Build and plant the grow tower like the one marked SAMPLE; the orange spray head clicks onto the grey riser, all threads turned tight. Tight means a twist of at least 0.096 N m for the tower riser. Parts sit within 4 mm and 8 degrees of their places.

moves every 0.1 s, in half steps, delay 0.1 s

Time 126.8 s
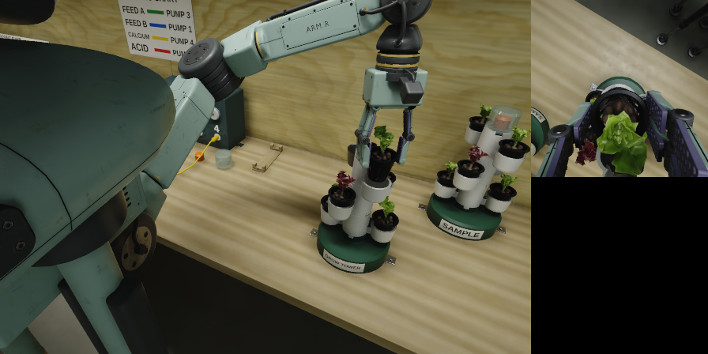C535 R554576376500599486400500500055e474548413

R500542500
R500536500
R500526500
R500514500
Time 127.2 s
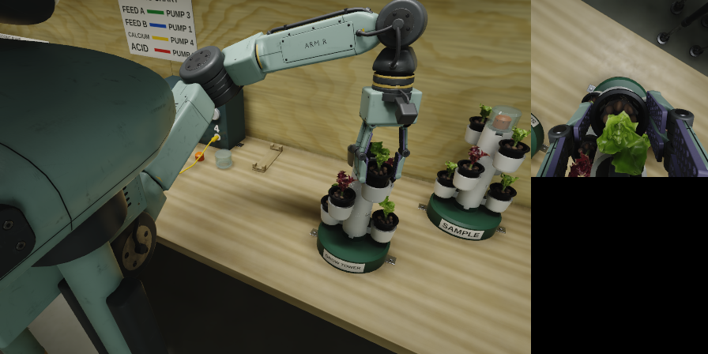C535 R554584376500599486400500500055e474552416

hold
hold
hold
R500500500500500500519
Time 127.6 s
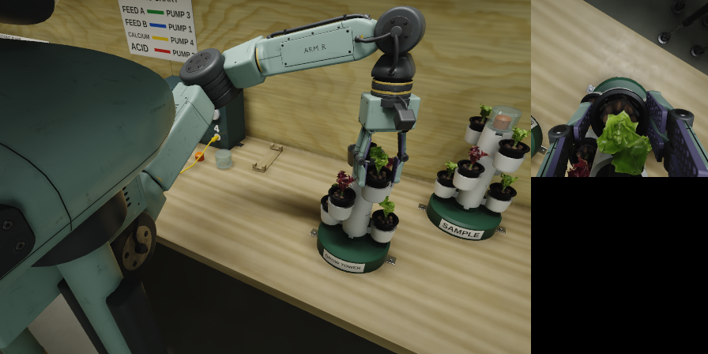C535 R554585376500599486400500500055e474553416

hold
hold
hold
hold
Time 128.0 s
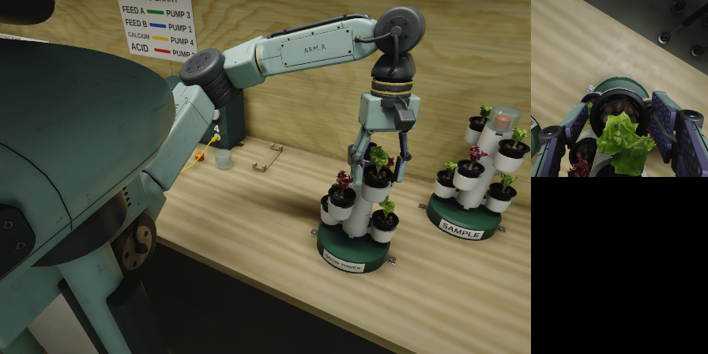C535 R554586376500599486400500500070e474553416

hold
R500496500
R500476500
R498450500e502472486
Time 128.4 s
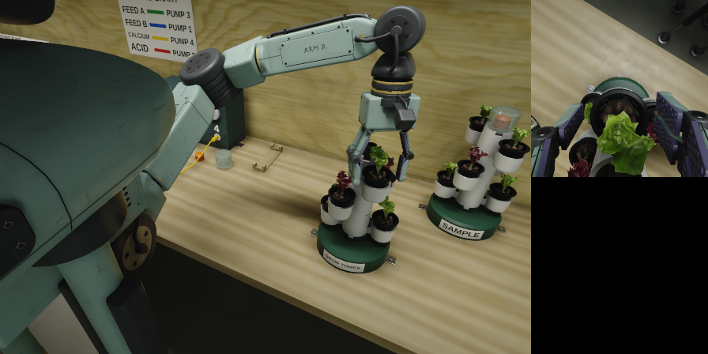C535 R554585376500599486400500500074e474553416

R496422503e502460477
R487404508500500500506e500454474
R464416526
R437438547502500500500
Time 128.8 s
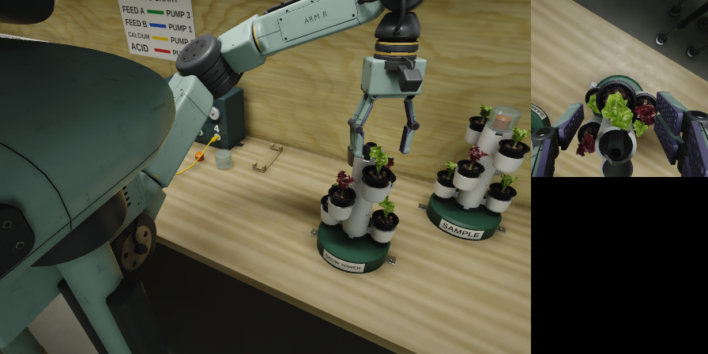C535 R552568378500599486400500500077e474546412

R419480561
R412514566502500502500
R408534569502500502500e405528539
R409538570502500502500e400530533
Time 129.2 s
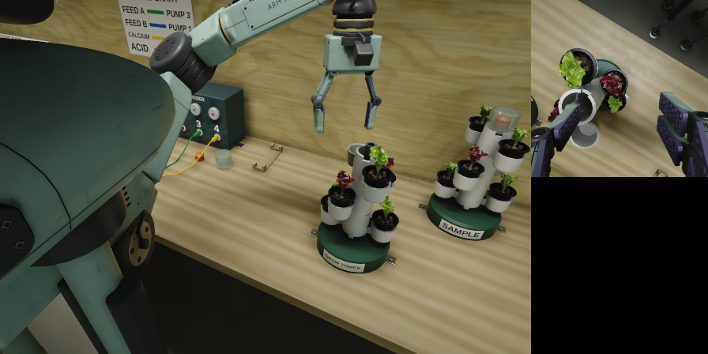C535 R535565390501599488400501500080e460546417

R408538569502500502500
R412536566502500502500e406534522
R408538569e393516506
R410536566502500502500e398514497
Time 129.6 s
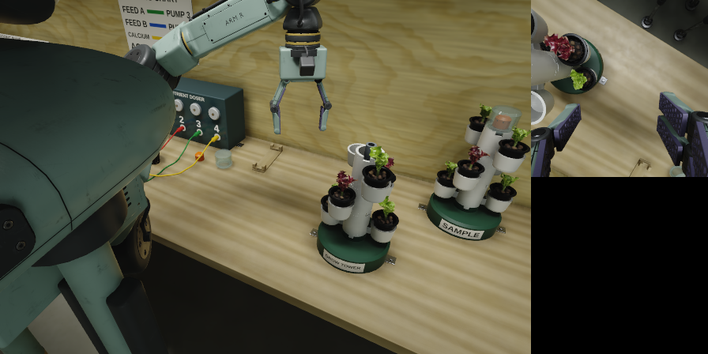C535 R517573405501599489400501500080e439553423

R410536566504500501500e396512487
R410536566e399510481
R408536567502500502500e402502472
R410536566502500502500e409504469
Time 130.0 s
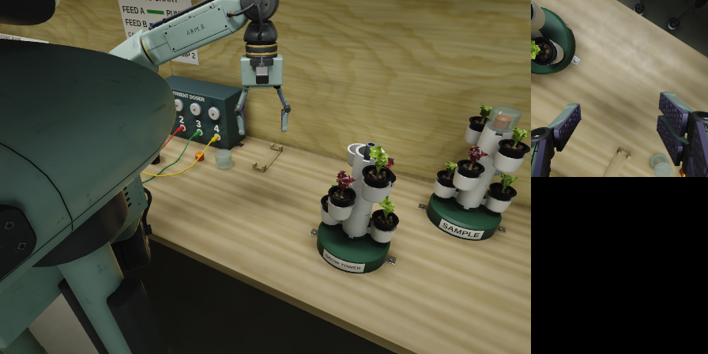C535 R498581419501600491400501500080e417556422

R410536568e418512470
R410536568502500502500e421506463
R412536566504500501500e429510465
R410536566e436518468
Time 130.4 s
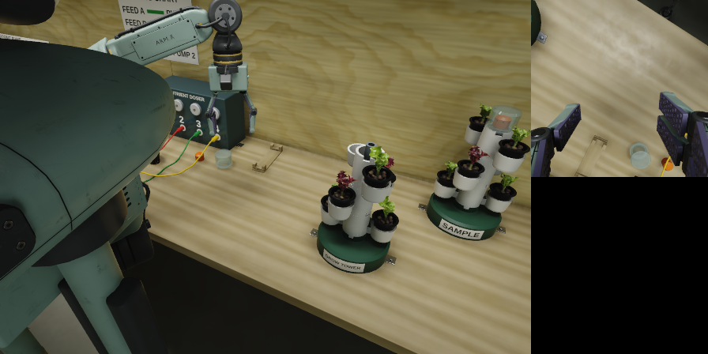C535 R479588433500600492400500500080e399557415

R410536566e441508461
R412534566504500501500e449504462
R408534569e454518471
R410536568e460526478
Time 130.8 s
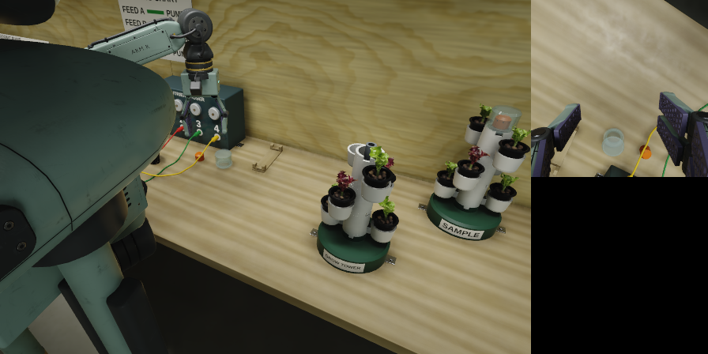C535 R461596447500600495400500500080e387560408

R412538568502500500500e467504471
R412536566504500501500e473500474
R412532564e477512482
R414534566504498501500e480526491
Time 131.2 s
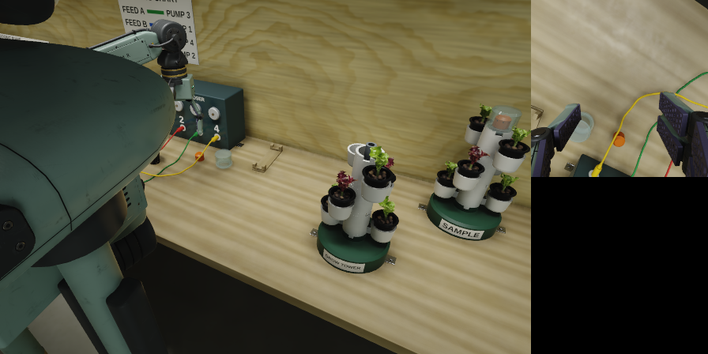C535 R442603461500600496400500500080e379562403

R414536568e485526494
R414536568504500499500e489524498
R412536566e494524503
R414536566504500501500e499524508
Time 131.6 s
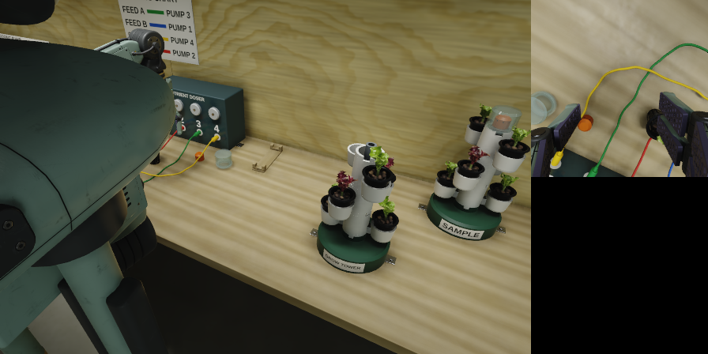C535 R423611475501600498400501500080e376568402

R427530557e504518510
R441524547504500501500
R459516533
R472510525
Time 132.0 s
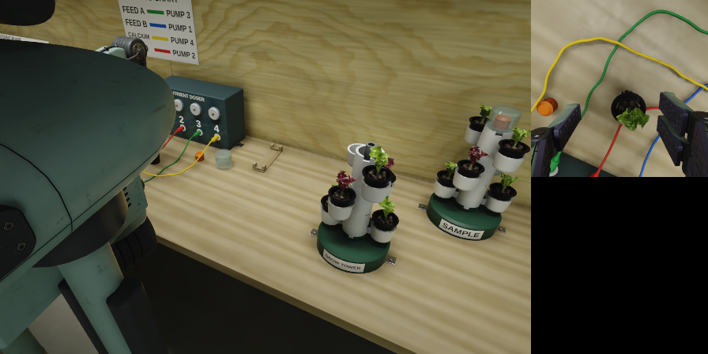C535 R409617486500600499400500500080e376572404

R488506512
R497502505
hold
hold
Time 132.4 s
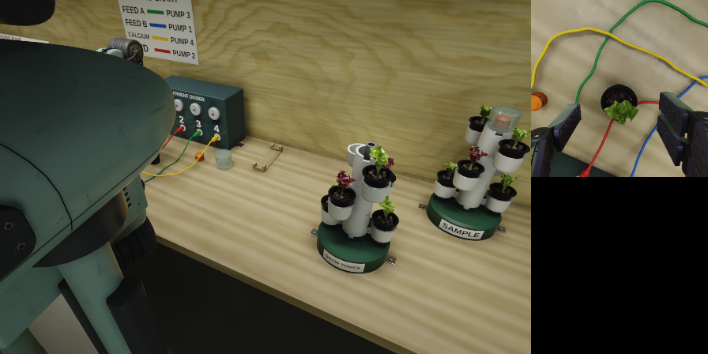C535 R406618489500600500400500500080e377573405

R501516508
R501532516
R501550520
R501558518e503526508
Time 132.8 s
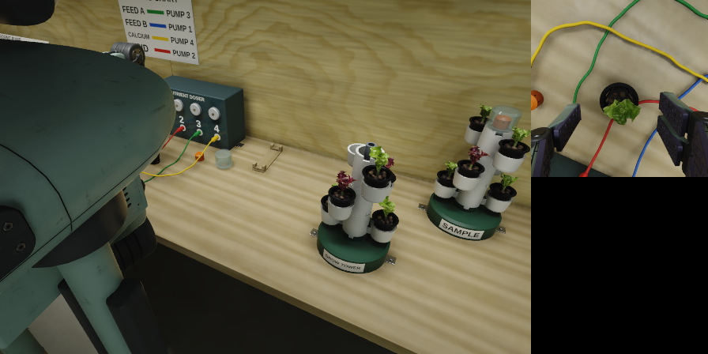C535 R406622491500600500400500500080e378575406

R500562510e498524502
R501558504
R500546500
R500532500
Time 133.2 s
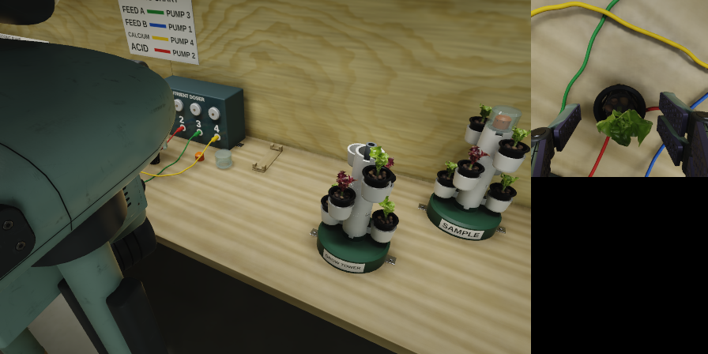C535 R406634493500600500400500500080e378581407

R500516500
hold
hold
R500500500500500500472
hold
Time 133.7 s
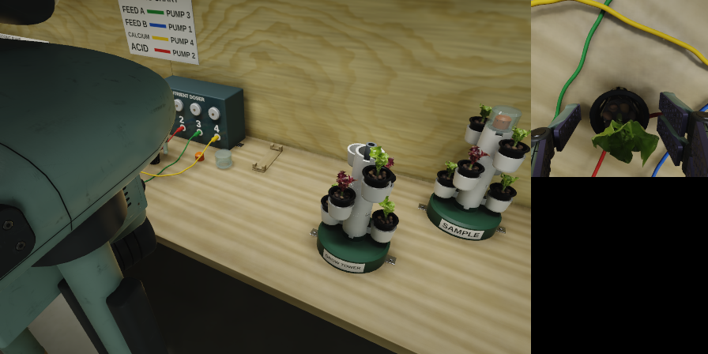C535 R406638493500600500400500500080e378583407

hold
hold
hold
hold
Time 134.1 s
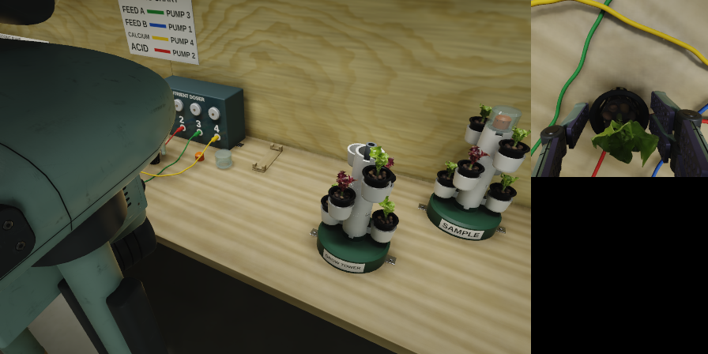C535 R406638493500600500400500500060e378583407

hold
hold
R502476500
R509450494
R533434480e501462496
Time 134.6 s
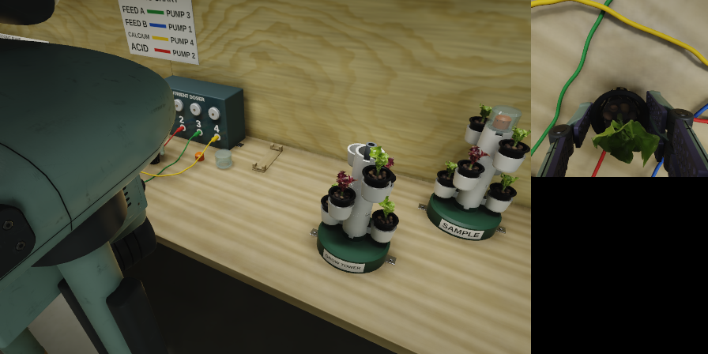C535 R406636493500600500400500500055e378583407

R559436466e498462490
R580446456e498470490
R587458451e501476494
R594464447e506476499
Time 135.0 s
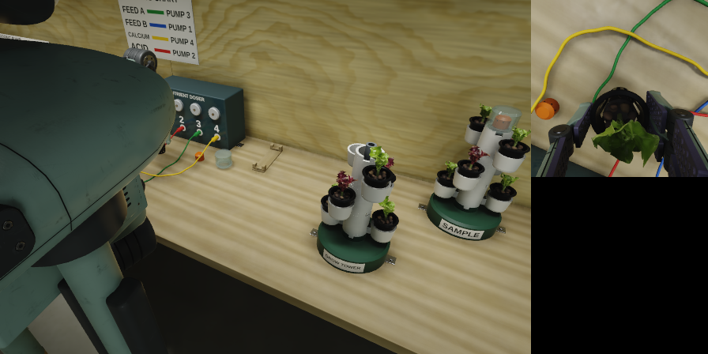C535 R417623486500600500400500500055e378575406

R592464446e508476501
R594464445e515478507
R592464448e520476511
R596464447e525476514
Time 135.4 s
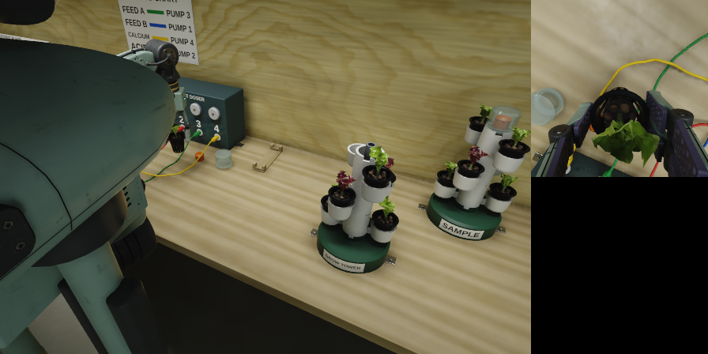C535 R436616475500600500400500500055e379570406

R594464447e529474517
R596464447e534474519
R594464445e538472520
R594464445e542474521
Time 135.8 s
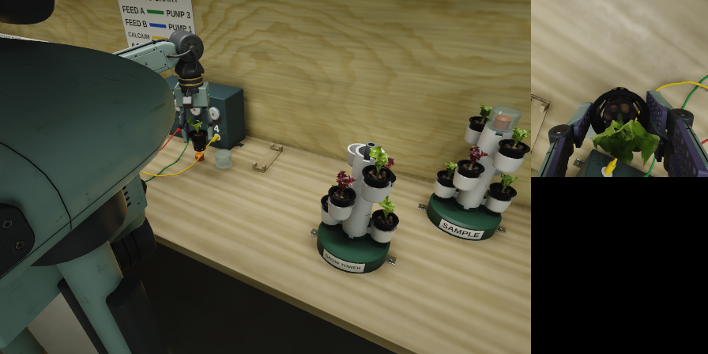C535 R456608464500600500400500500055e386565409

R592464448e546472520
R594464447e554468521
R594464447e558468520
R594464447e562468520
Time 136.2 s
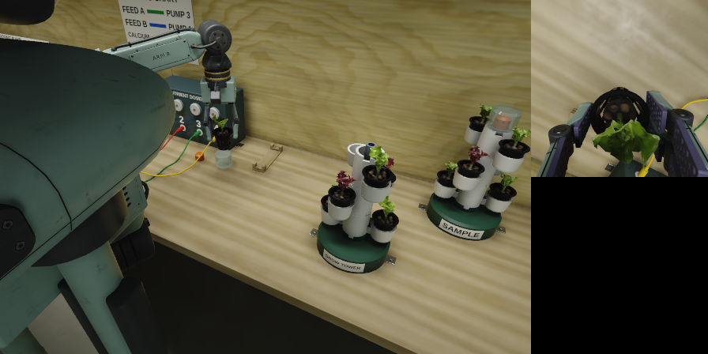C535 R475601452500600500400500500055e395558413

R592464448e566470519
R594464445e570470516
R592464448e571474514
R592464448e579494523
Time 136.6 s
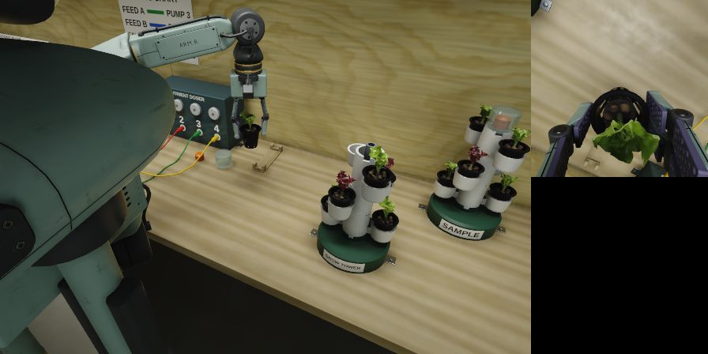C535 R495593441500600500400500500055e410552417

R592464448e585498522
R594466447
R594464447
R592464448e593486500
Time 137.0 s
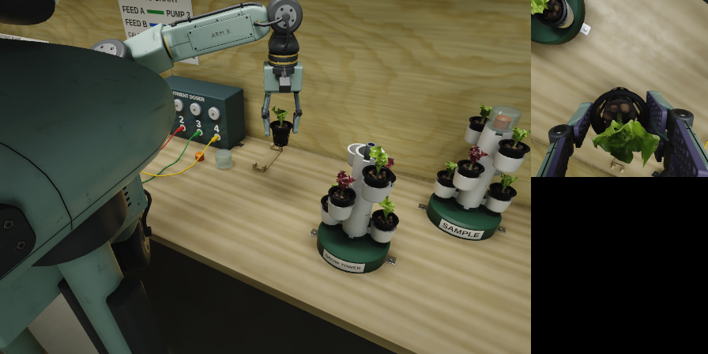C535 R514586429500600500400500500055e427549421

R590466448e598498501
R592466446
R594466445
R592468448
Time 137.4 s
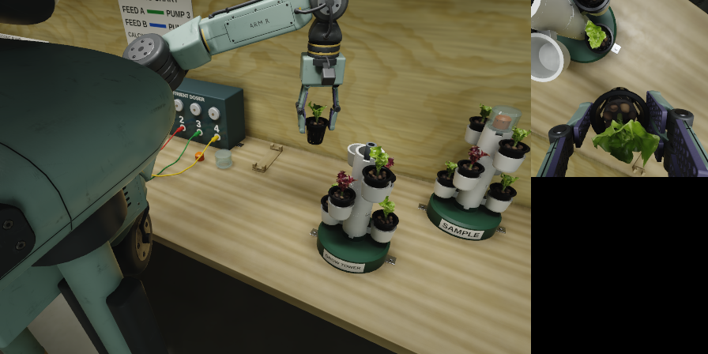C535 R533578418500600500400500500055e448547420

R587474451
R569490462e566490472
R544504474e540494483
R520508488
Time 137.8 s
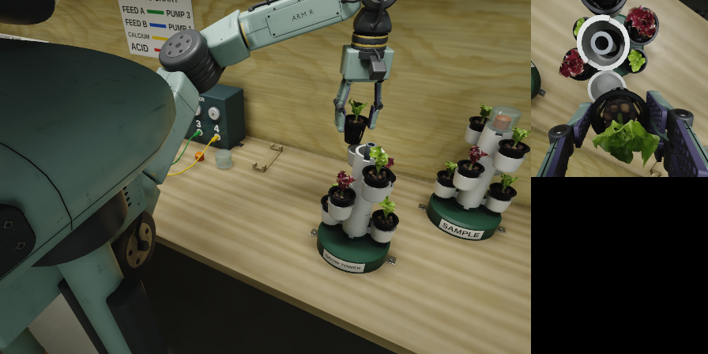C535 R551573408499600500400499500055e467544414

R506504497
hold
hold
R500516500
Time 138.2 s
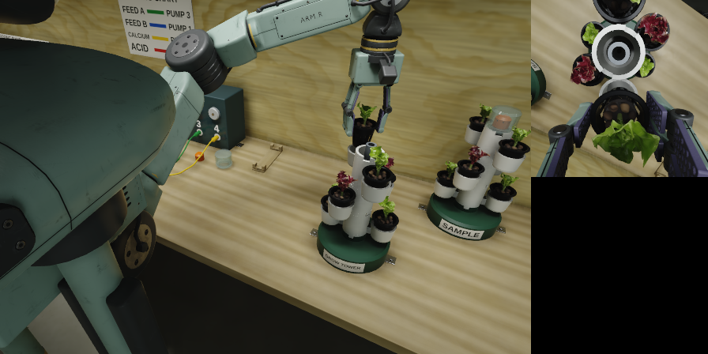C535 R553574406500600500400500500055e469544413

R500532502
R500542502
R500540500
R500534500
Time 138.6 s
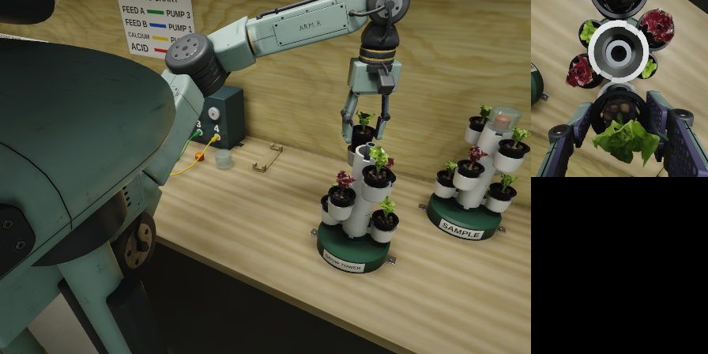C535 R553580406500600500400500500055e468547415

R500526500
R500514500
hold
hold
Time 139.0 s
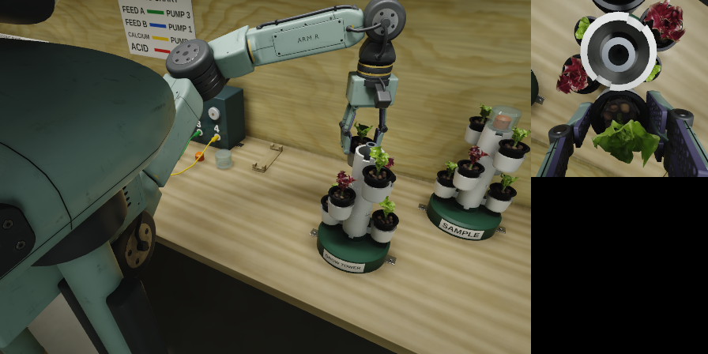C535 R553585406500600500400500500055e467549417

R500500500500500500519
hold
hold
hold
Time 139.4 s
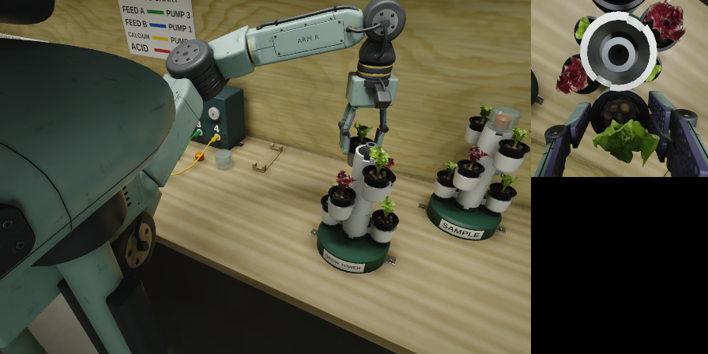C535 R553586406500600500400500500063e467549417

hold
hold
R500496500
R500476500e502484489
R499452504e505474483
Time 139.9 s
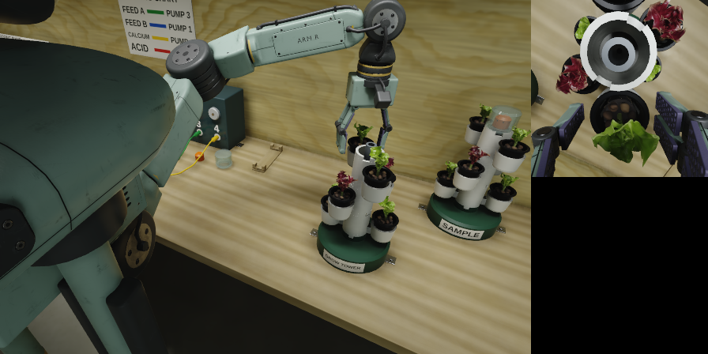C535 R553585406500600500400500500074e467549417

R494438521
R488440547500500500482
R479476577
R468510595
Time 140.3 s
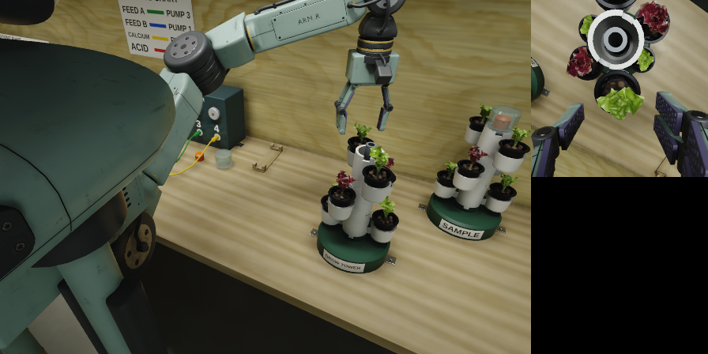C535 R552574411500600500400500500074e468545414

R452534598e452520527
R439540592e438518529
R428540579e425520527
R421542572e423524525
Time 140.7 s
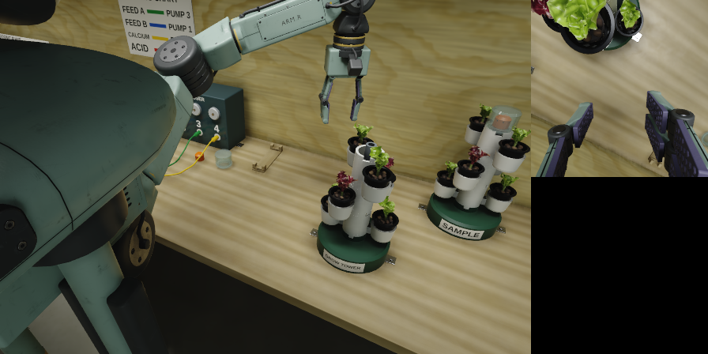C535 R543579430500600499400500500056e459548419

R416542567e419526522
R414542564e420526518
R411542560e419526514
R411542558e422526509
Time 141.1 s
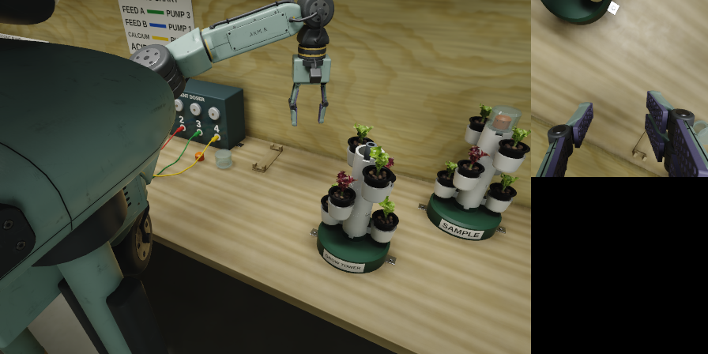C535 R526587445500600500400500500056e443554424

R410542556e422526505
R408542554e425526501
R408542552e426526496
R408542552e430528494
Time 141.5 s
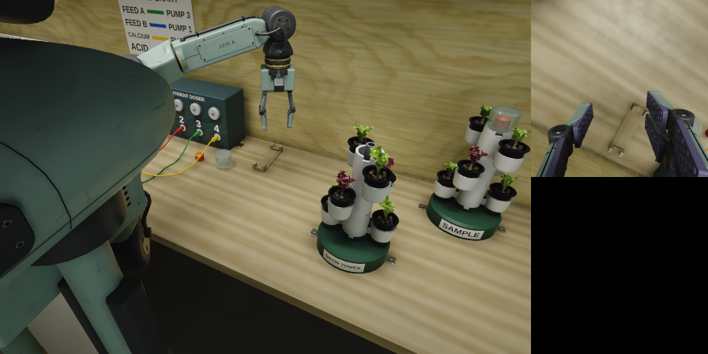C535 R508596457500600500400500500056e426559425

R408542552e436528493
R408542552e439528490
R408542552e445524489
R408542552
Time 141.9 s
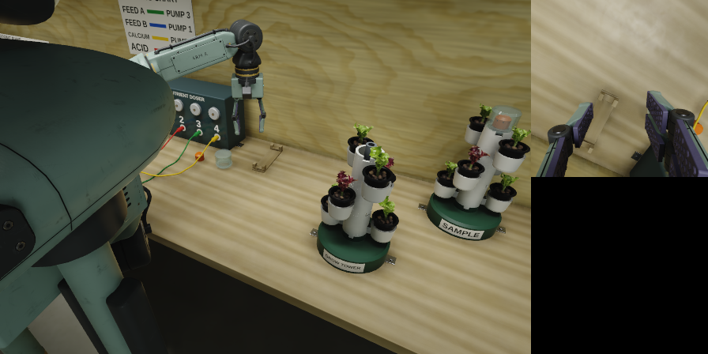C535 R488605468500600500400500500056e412565424

R406542553
R410542552
R408542552e461522486
R408542552e465518486
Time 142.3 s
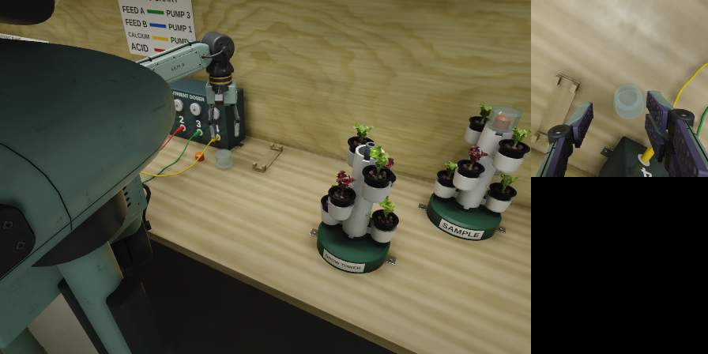C535 R469614479500600499400500500056e402572422

R411540550e472520489
R419538546e478522492
R433530538e485516494
R456518526
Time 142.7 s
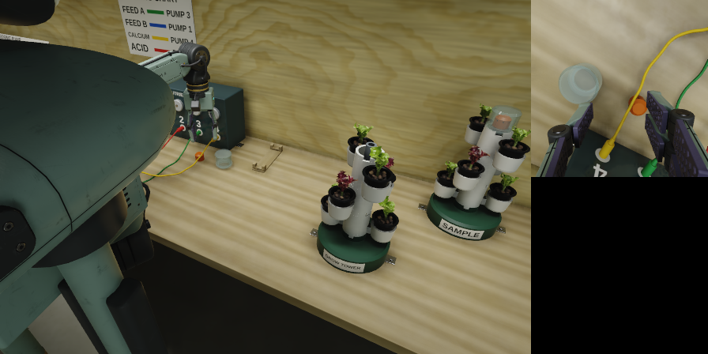C535 R451623490500600499400500500056e396576419

R478510512
hold
hold
hold
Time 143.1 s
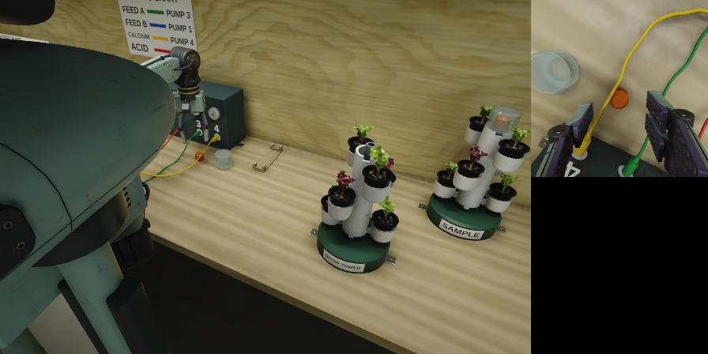C535 R445625493500600499400500500056e395578419

hold
R501514506
R502532512
R502550514
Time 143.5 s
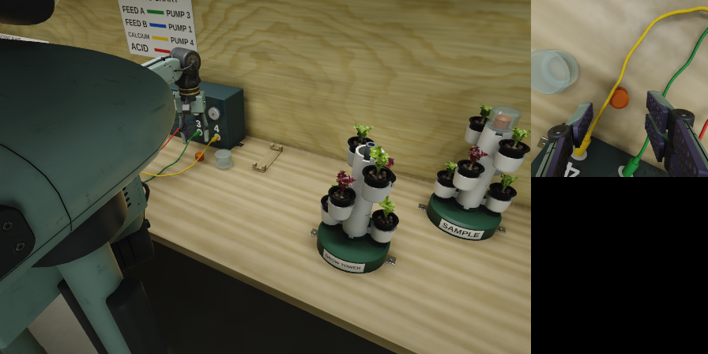C535 R445627494500600500400500500056e395578419

R500558514
R501560508e498528500
R501560504e496526499
R500546500e496518499
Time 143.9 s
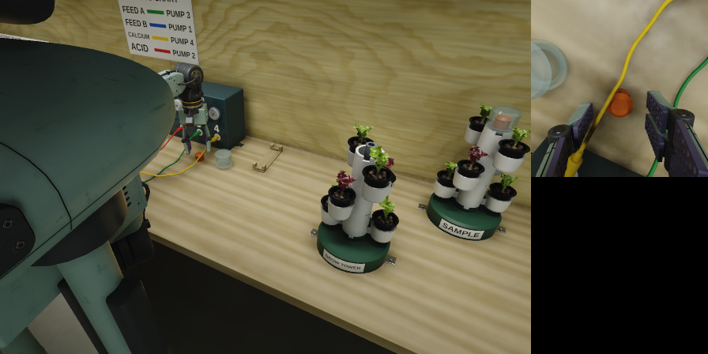C535 R445639496500600500400500500056e396584421

R500532500
R500516500
hold
hold
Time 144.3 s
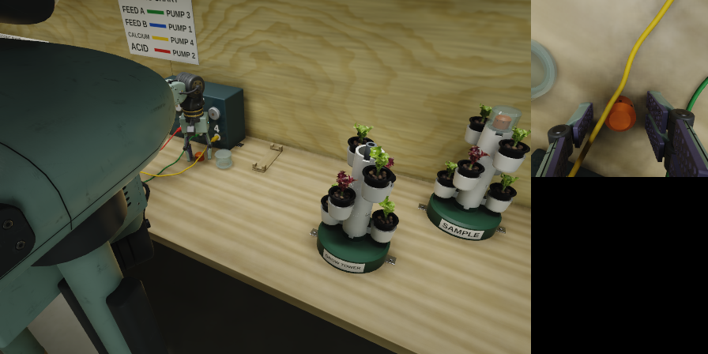C535 R445645496500600500400500500056e396587421

R500500500500500500460
R500500500500500500460
R500500500500500500460
R500500500500500500460
R500500500500500500460
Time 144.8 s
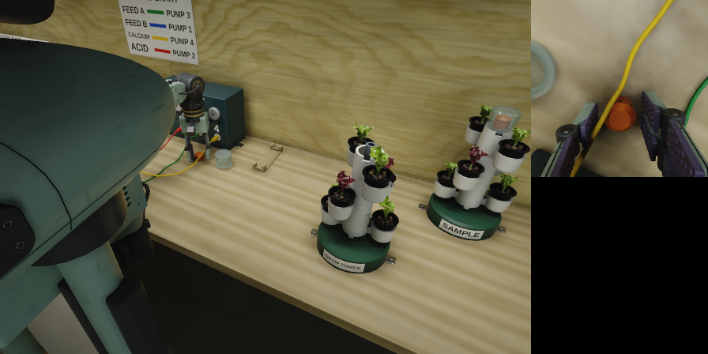C535 R445645496500600500400500500042e396587421

R500500500500500500462
hold
hold
hold
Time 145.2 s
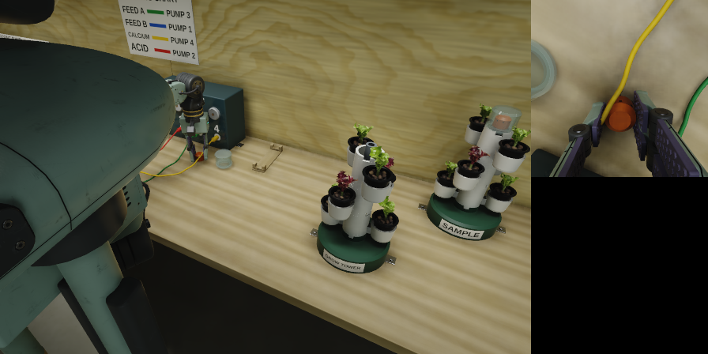C535 R445645496500600500400500500029e396587421

hold
R500476500
R503450495
R520432474
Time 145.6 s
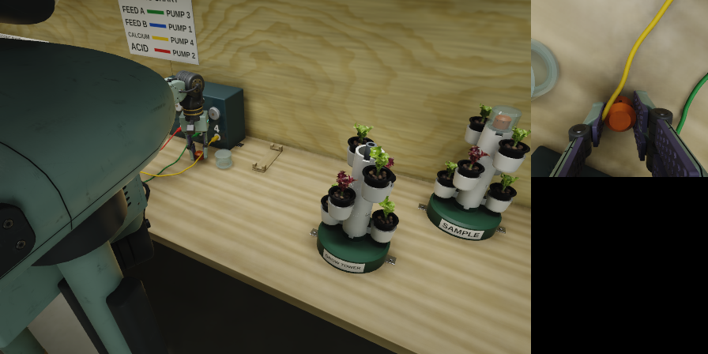C535 R445642496500600500400500500029e396587421

R540434450e488464488
R556440434500500500500e488464488
R562448422e490470490
R565454420e495476493
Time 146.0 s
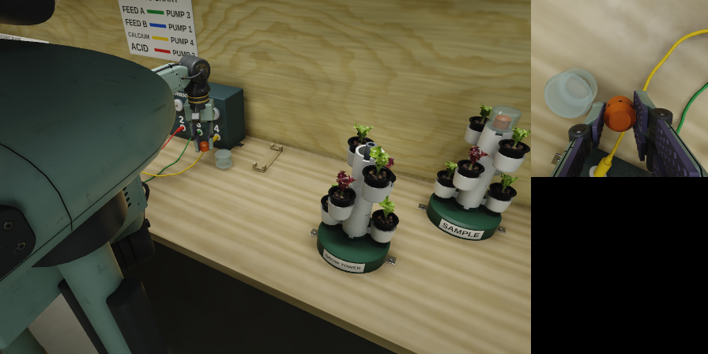C535 R454629485500600501400500500029e394579419

R569454415e501472496
R569452415e508470499
R569454415e513474502
R571454417e519472505
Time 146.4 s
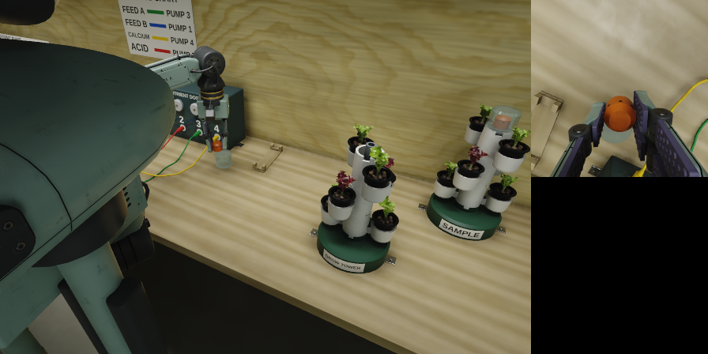C535 R467619468500600501400500500029e393574417

R571454417e523470506
R569454417e530468507
R567454417e532466507
R569454417e538464508
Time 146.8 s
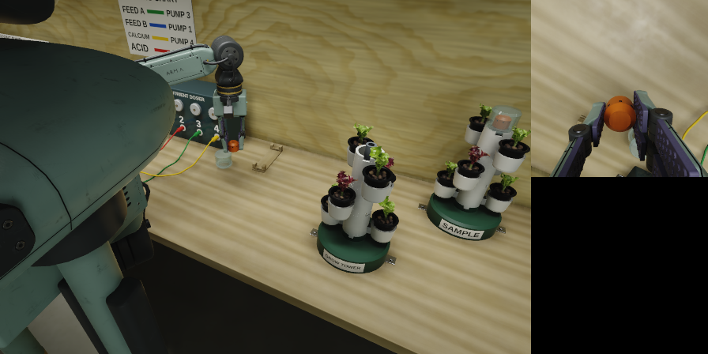C535 R481609451500600501400500500029e398567418

R569454417e544464509
R569454417e548464508
R567454419e552462505
R569454417e558460504
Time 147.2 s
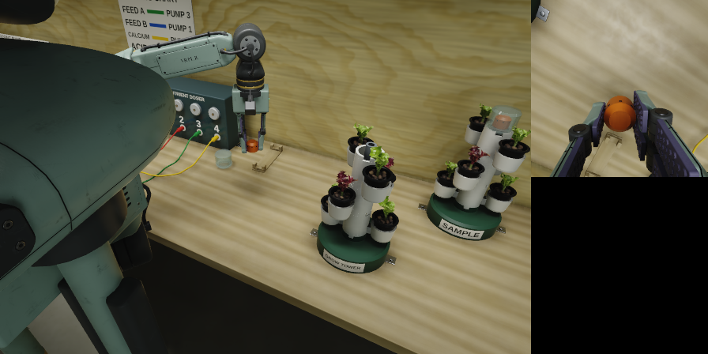C535 R495600433500600500400500500029e407559420

R567454419e559460502
R568454421e565458499
R570454421e574476506
R574454420e587488511
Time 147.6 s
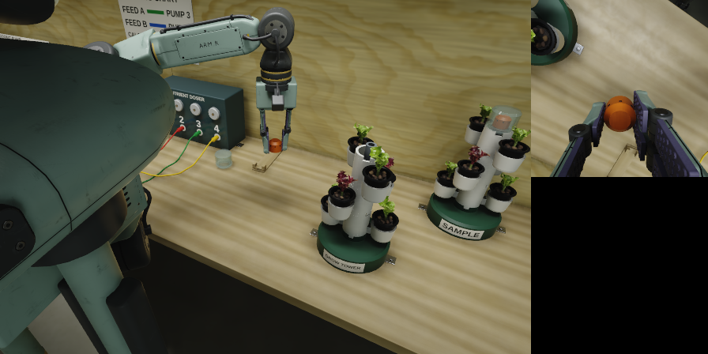C535 R509590416500600500400500500029e419551420

R573454427
R577452428e595482498
R580452432e603490495
R585454441e603484484
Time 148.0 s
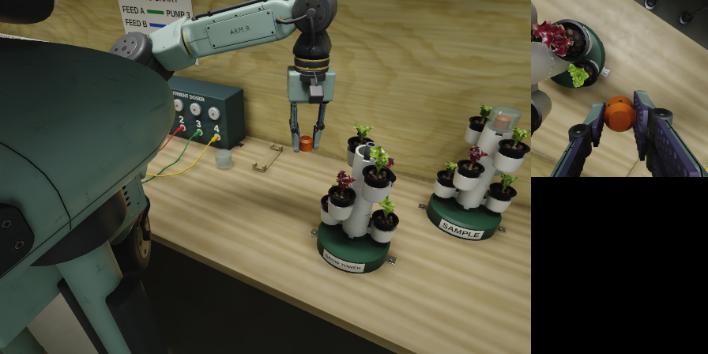C535 R525580400500600500400500500029e438547420

R589454452e598472469
R596456469e599472463
R595464486e593482462
R579484497e572494471
